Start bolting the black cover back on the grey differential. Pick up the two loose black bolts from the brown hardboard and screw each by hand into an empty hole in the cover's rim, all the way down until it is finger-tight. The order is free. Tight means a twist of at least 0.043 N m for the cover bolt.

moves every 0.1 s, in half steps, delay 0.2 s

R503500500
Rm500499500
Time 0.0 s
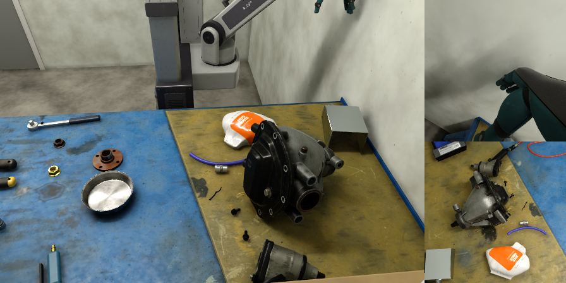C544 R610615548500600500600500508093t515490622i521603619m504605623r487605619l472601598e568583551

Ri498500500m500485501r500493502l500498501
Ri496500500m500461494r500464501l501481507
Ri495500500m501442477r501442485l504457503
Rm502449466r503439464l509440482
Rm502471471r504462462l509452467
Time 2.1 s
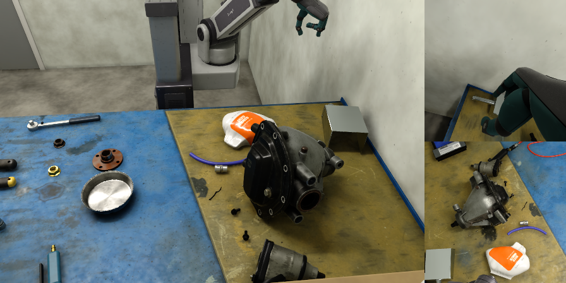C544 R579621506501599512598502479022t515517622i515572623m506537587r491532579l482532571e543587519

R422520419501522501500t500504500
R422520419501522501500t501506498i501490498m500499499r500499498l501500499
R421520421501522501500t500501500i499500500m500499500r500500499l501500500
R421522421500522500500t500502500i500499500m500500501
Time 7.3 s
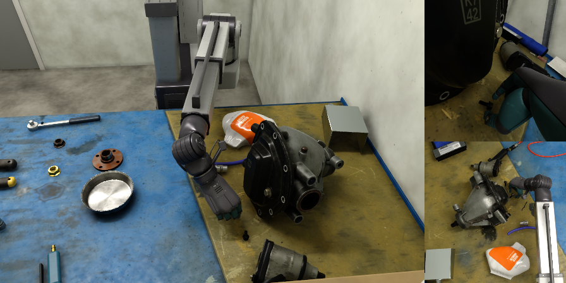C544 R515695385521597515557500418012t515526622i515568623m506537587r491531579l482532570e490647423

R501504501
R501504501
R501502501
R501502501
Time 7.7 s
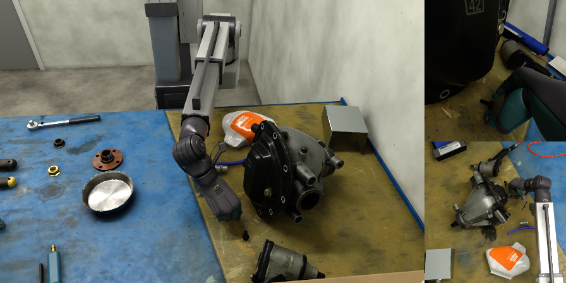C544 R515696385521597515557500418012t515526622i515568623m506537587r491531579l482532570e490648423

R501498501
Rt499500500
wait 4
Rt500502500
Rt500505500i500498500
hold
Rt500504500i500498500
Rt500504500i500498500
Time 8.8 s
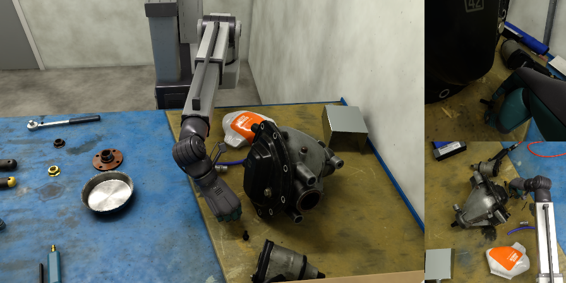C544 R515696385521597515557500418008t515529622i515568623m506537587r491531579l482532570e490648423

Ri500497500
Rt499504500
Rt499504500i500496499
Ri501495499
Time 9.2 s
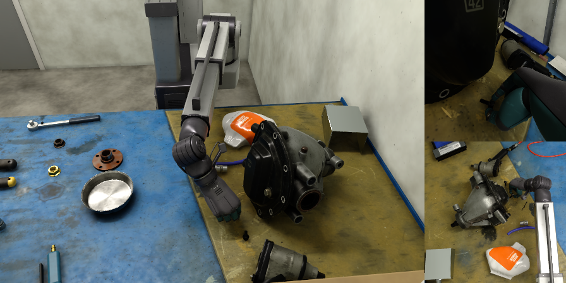C544 R515696385521597515557500418003t515533622i515565623m506537587r491531579l482532570e490648423

Rt500504500i500498500
Rt501504498i500501500m500499500r500500499
Rt501512495i501492498m500498496r500499496l501499497
Rt502516493i503484496
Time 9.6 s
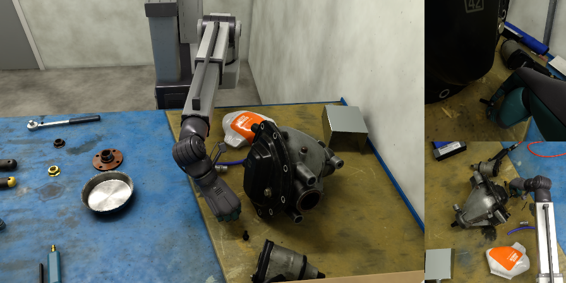C544 R515696385521597515557500418000t515535622i516563622m506537587r491531579l482532570e490648423

Rt501509496i502489497m500498496r500499496l502499496
Rt501504498i501495499m500498496r500499496l502500496
Rt501505498m500498496r500499496l502500496
Ri500496499m501499496r500499496l501499496
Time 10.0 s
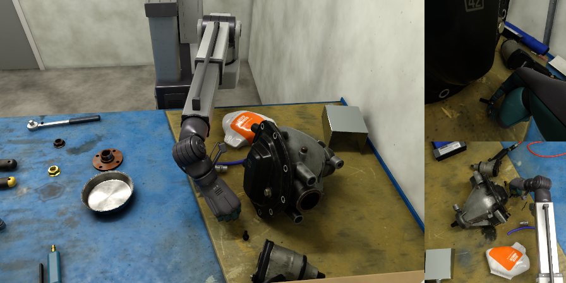C544 R515696385521597515557500418000t515538621i517561622m506534582r491530575l483531566e490648423

Ri500495499m501499496r500499496l501499496
Rm500499496r500499496l500499496
Rm500499496r500499496
Rt501508498i501493498m500499496r500499496l500500498
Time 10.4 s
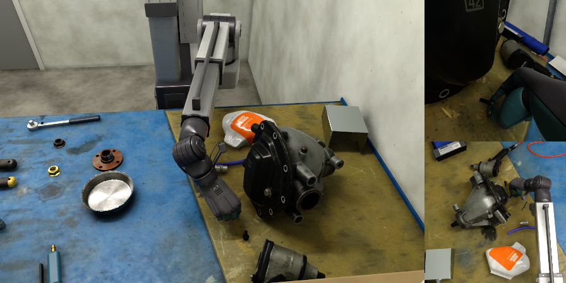C544 R515696385521597515557500418000t515537621i516562622m507533577r492529571l484530561e490648423

Ri501492498m500499496r500500496
hold
R503494503m500500497r500500497l500501499
R501490501
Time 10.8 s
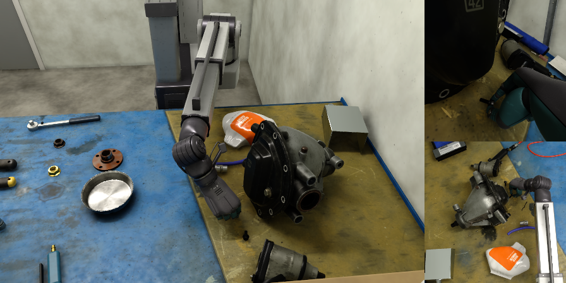C544 R515696385521597515557500418000t515537621i516561622m507532573r492528567l483530558e490648423

R499484501
R497478500m500501499r500501498
R496472499
R494472497
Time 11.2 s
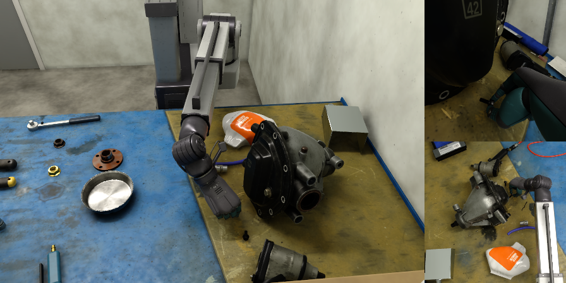C544 R514694385521597515557500418000t515537621i516562622m507532570r492528565l483531556e489646423

R493474499
R493478499
hold
hold
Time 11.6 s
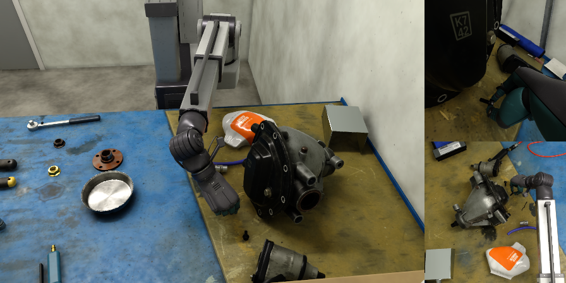C544 R513689384521597515557500418000t515537621i516562622m507533570r492529564l483531556e488642422

hold
hold
R497488503493500496500
R492476509484500490500
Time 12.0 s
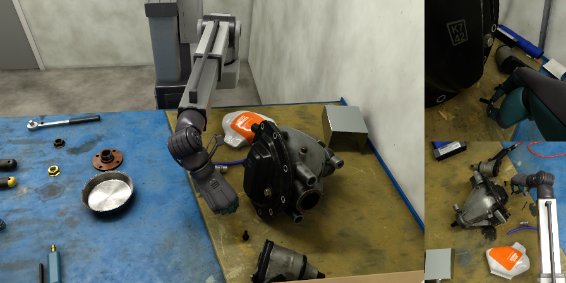C544 R512688384521597515557500418000t515537621i516562622m507533570r492529564l483531556e488641422

R486466517477498486500
R484462526471498484500
R482458536470500482500
R487458543470500479500t501510497i501491498r500500498
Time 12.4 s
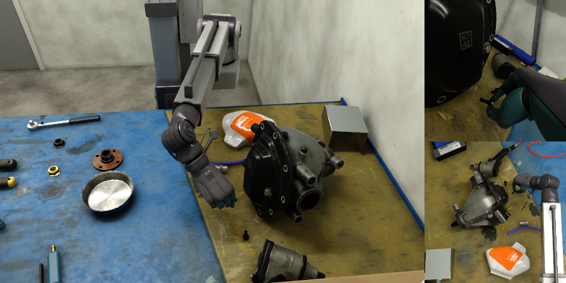C544 R510683386529596501557483420000t515537621i516562622m507533570r492529564l483531556e482641430

R491458550470500479500t502512495i502488497l501500501
R495458551469500481500t502514494i502486496
R498458554469502481500t502516493i502484495
R501458554468502478500t503517493i503482495
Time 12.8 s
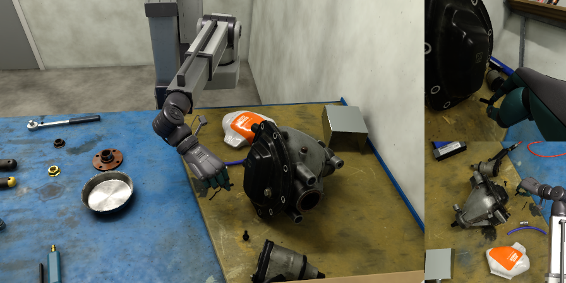C544 R508674395542589480553458426000t515538621i516561622m507533570r492529564l483531556e476642447

R504462554468502478500t503518492i503481494
R505464552469502481500t503519492
R508466549469502481500t503521491i504480493
R509470545469502481500
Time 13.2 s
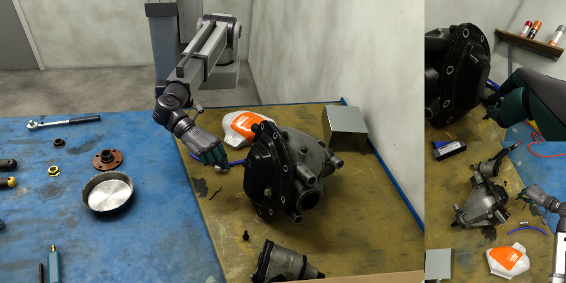C544 R508665405553575460544436437000t515538621i516560622m507533570r492529564l483531556e475646463

R509480537471504481500
R512488528474502484500
R512494517480502486500
R509498508486502492500t506521491
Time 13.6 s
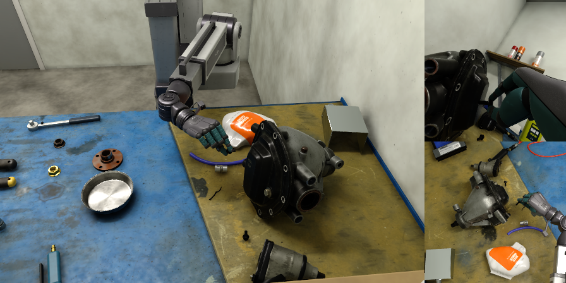C544 R510660412560558445533419452000t513539621i521559622m507533570r492529564l483531556e476653474

R504500504493500496500
Rt508521491i498480493
hold
R504500501500500500500
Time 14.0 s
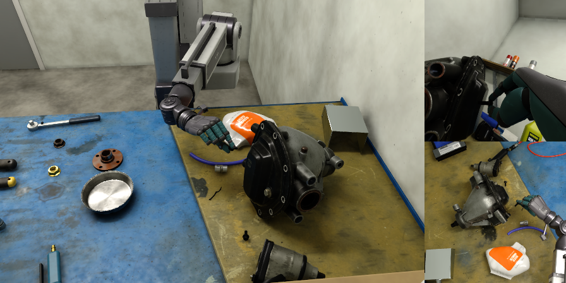C544 R511660413562551441530415457000t514539621i519560622m507533570r492529564l483531556e477656475

R506500503i503482494
R520502508501504493500
R536506512503508489500
R546508513503510486500
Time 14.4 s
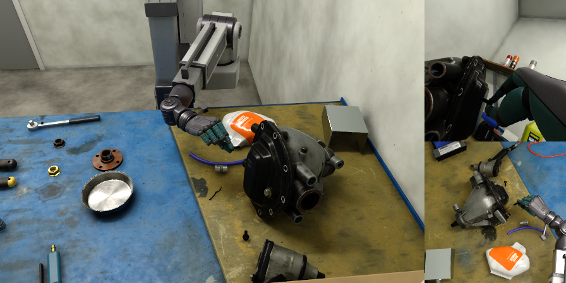C544 R512660413563550441528414456000t518538622i516560622m507533570r492529564l483531556e478657476

R543508513503510486500
R528504511501506490500
Rt501521490
hold
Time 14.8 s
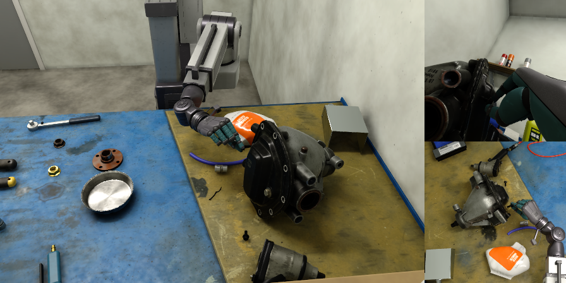C544 R520661415563546438517413454000t518538622i516560622m507533570r492529564l483531556e487660481

hold
hold
hold
hold
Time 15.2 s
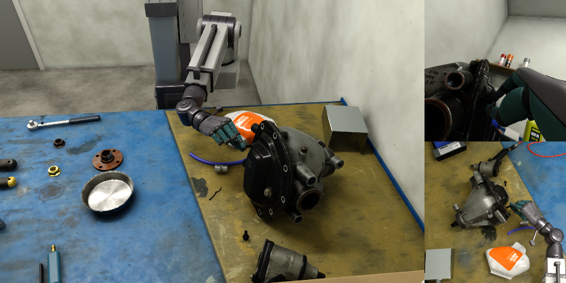C544 R520661415563546437517413454000t517538622i516561622m507533570r492529564l483531556e487661481

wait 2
R503498500499498504500t501520491i503482494
R504498501499496510500t500517492i502485495
R504498501497494511500t500516493i502486496
R504498501496494513500t501514494i502487496
R504498501496494513500t502513495i502488497
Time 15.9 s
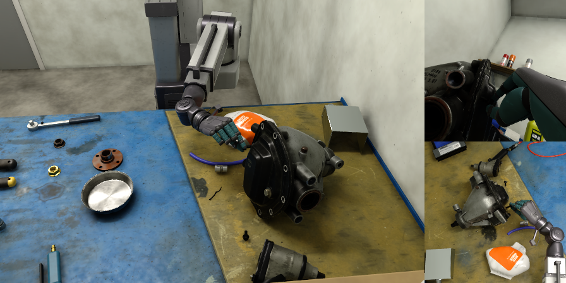C544 R521661415563548439522414455000t516539622i516561622m507533570r492529564l483531556e487659480

R504498501497494511500t502512495i502488497
Ri502489497
R501498501500498503500t501511496
hold
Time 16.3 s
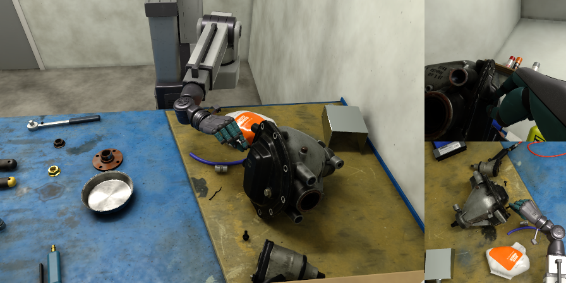C544 R521661415561551440530415458000t516539622i516562622m507533570r492529564l483531556e486657479

hold
Ri501490498
R506500503
R511502505
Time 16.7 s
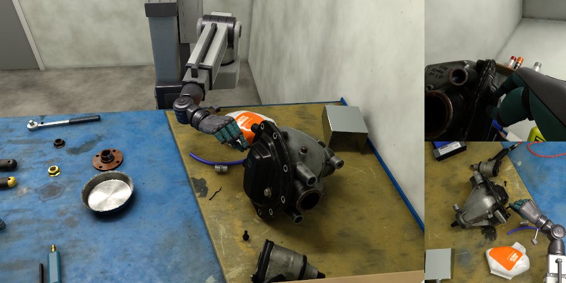C544 R521661415561552440531415458000t515538622i516562622m507533570r492529564l483531556e485657479

R514502505t502511496
R513500504
R511500505
R511500505
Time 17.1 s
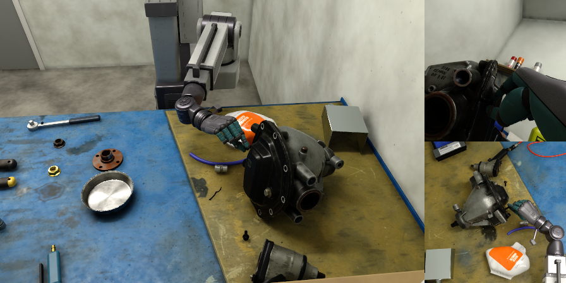C544 R523662416561552440531415458000t515538622i516561622m507533570r492529564l483531556e487658479

R510502504
R509500503
R507500504
R507500504
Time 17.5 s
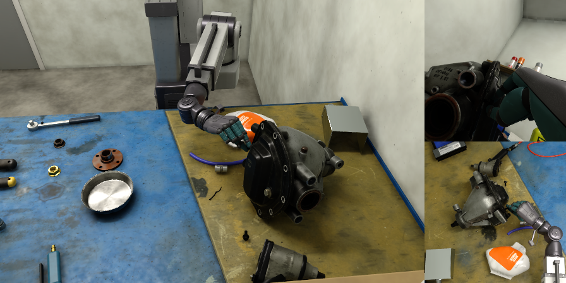C544 R524662416561552440531415458000t516538622i516561622m507533570r492529564l483531556e488658480

R506500503
R504500501
R506500500
R507500501
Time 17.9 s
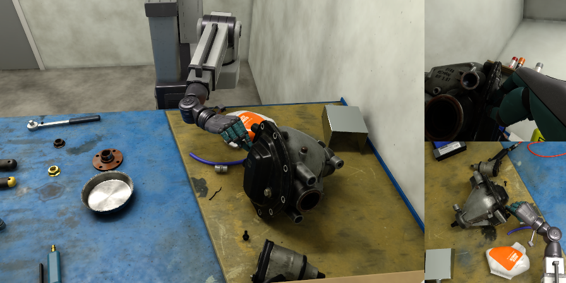C544 R525662417561552440531415458000t515538622i516561622m507533570r492529564l483531556e489658480

R501498501
hold
R503500500
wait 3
Rt501509497i501493499r500500499
Rt500503499i500498500l500500501
Rt500499500i500501500r499500500l500500499
Rr499500500l501500500
Rt500499500i500501500r500500499l501500500
Ri500501500r501500500l500500501
Rt501497500i500503501
Rt500491500i499507501m500500504r500500503l500500502
Rt500491499m500501505r499500503l500499506
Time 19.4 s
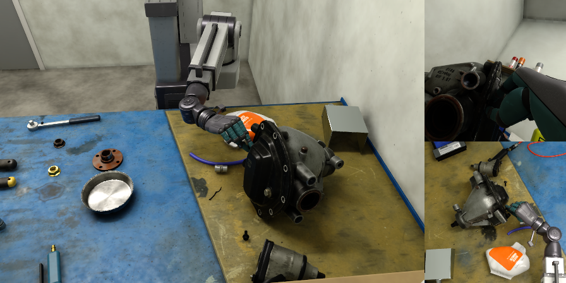C544 R525662417561552440531415458000t515536623i516563622m507533570r493529564l483531556e489658480

Rt499494499i499503500m500502511r499501509l500499508
Ri500499500m500501506l500500507
Rm500501504r500501504
Rm499501506r500501503l500501503
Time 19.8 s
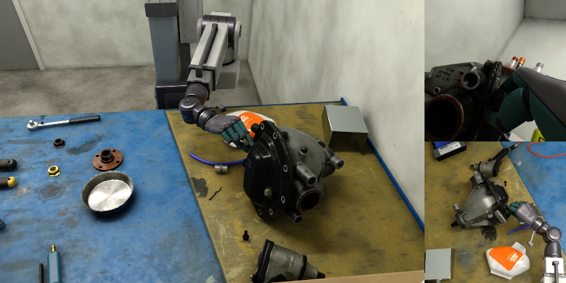C544 R525662417561552440531415458009t515527622i515569623m507534578r492529571l483530562e489658480

Rr500501503
Rt500501500m499502506l500501502
Rr499501503l500502505
R501498501501500501500l500501504
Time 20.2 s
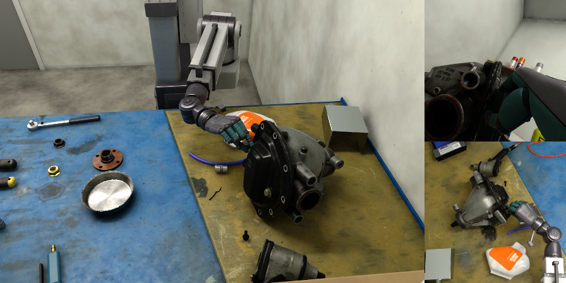C544 R525662417561552440531415458009t515527622i515567623m506535584r492530576l482531566e489658480

R499496499510500501500
R497496497518498501500
R494494494526496502500
R491494495533496504500
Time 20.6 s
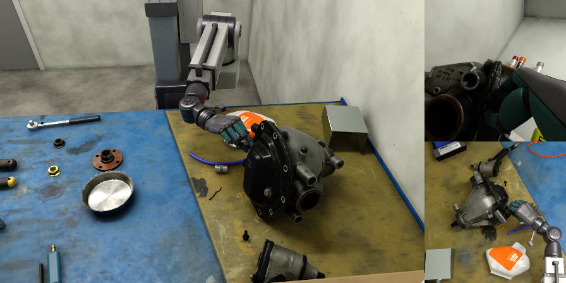C544 R525662417561555443531417454009t515528622i515567623m506536587r491531579l482532570e489656480

R491494495537496502500
R493492493538496501500
R493492493538496501500
R493494493538496501500
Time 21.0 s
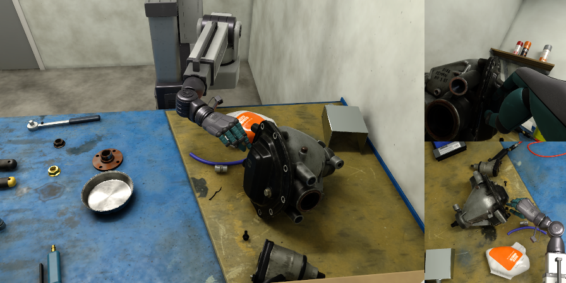C544 R523662416562567459534430437009t515528622i515567623m506536587r491531579l482532570e486647475

R493494493538498501500
R493496493540500499500
R493496493540500499500
R493496493538500498500
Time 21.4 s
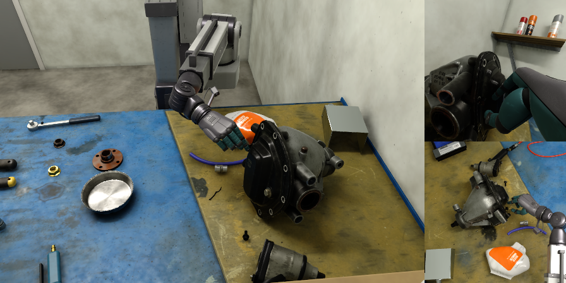C544 R521661415563575480535450421009t515528622i515567623m506536587r491531579l482532570e484639468

R494496494538500498500
R494496494538502498500
R496498496540504496500
R497498494538504495500
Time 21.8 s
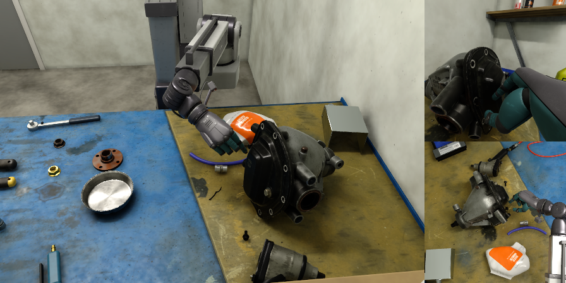C544 R520661414564577502534473410009t515528622i515567623m506536587r491531579l482532570e482634460

R499498496537504496500
R499498496538506498500
R497500497538506498500
R500500497537508496500
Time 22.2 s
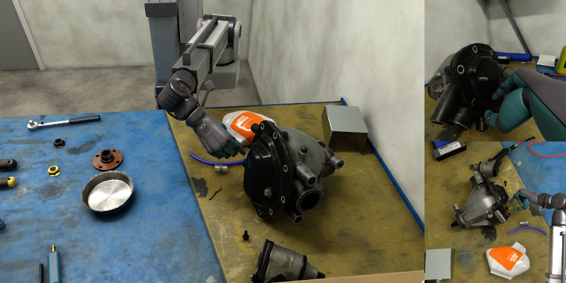C544 R519661413567571520530498405009t515528622i515567623m506536587r491531579l482532570e481630452

R500500497537508496500
R501500499537510496500
R501502499537510496500
R503502500537512496500
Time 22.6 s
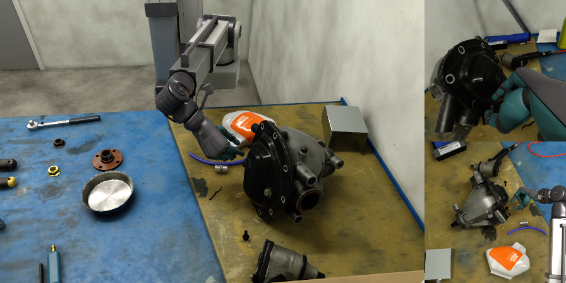C544 R518661413571562534525523406009t515528622i515567623m506536587r491531579l482532570e480629446

R504502501537512496500
R504502501535514498500
R504502501535514498500
R506502503537514499500
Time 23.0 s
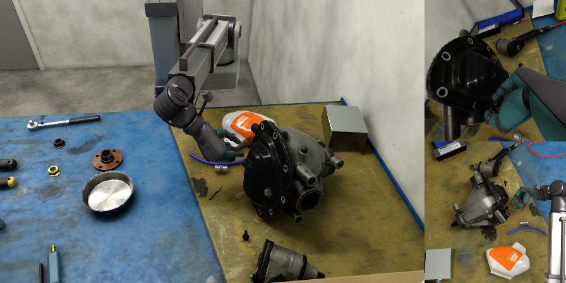C544 R519661413576549543518547414009t515528622i515567623m506536587r491531579l482532570e480629441

R507502504535516501500
R507500504534516499500
R507500504534516499500
R507502504533518501500
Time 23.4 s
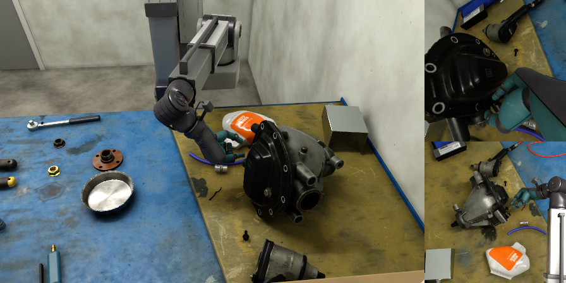C544 R520661414581537545510568427009t515528622i515567623m506536587r491531579l482532570e480629437

R509502505534518502500
R510502507534518502500
R509502505533520504500
R510502507533520504500
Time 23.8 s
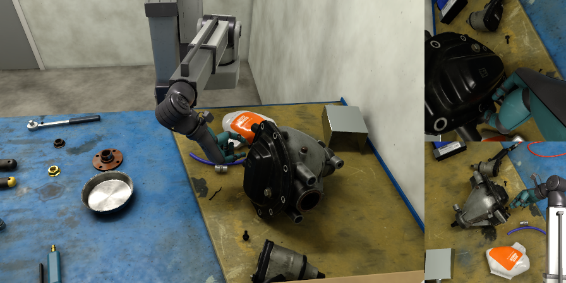C544 R521661414587526542501584445009t515528622i515567623m506536587r491531579l482532570e482629435

R510500507531520505500
R510500507528518505500
R509500505524516504500
R509500505520512505500
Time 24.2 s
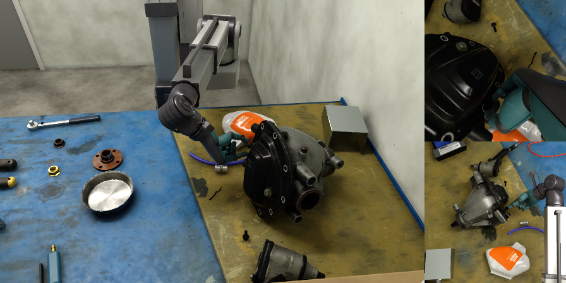C544 R523662415592520534492594466009t515528622i515567623m506536587r491531579l482532570e484629435

R506498503511508503500
R503498503504502501500
hold
hold
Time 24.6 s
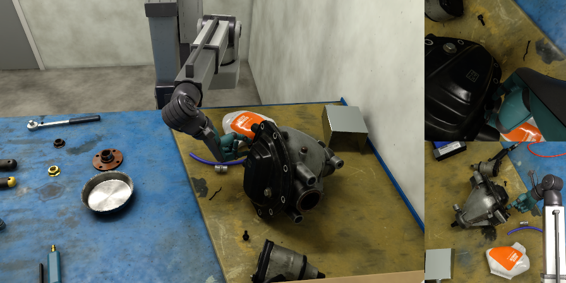C544 R524662415594518529488597478009t515528622i515567623m506536587r491531579l482532570e485629435

R506500506499500501500i500498500
R509502508499500504500t500501500i500496500r500500499
Rt501508498i501490498m501499498r500499497l500500499
R504498504499500501500t500502500i500499500m501500500r500500499l500500501
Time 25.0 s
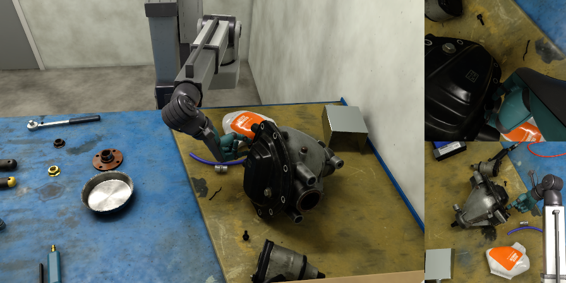C544 R525662416594519529487597478008t515528622i515566623m506536587r491531579l482532570e486629435

Rt500504499i500496499m500500499r500500499l500500501
Rt501509497i502491498m500499497r501499496l501500498
Rt501510497i502489497m500498496l502499496
R501500501t500497501i499506501m500501502r500500501l500501501
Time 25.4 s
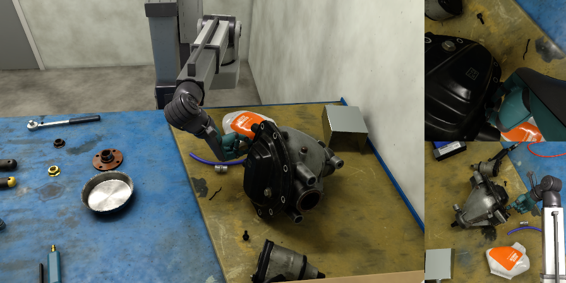C544 R525662416594520529486597478001t515532621i516561622m506536586r491531578l482532570e486629436

Rt500501500i499502500m500501502r500500501l500501502
Rt501506498i500497499m500500498r500500497l500500499
Rt501509497i501492498m500498496r500499496l501499496
Ri501494499m500498496r500499496
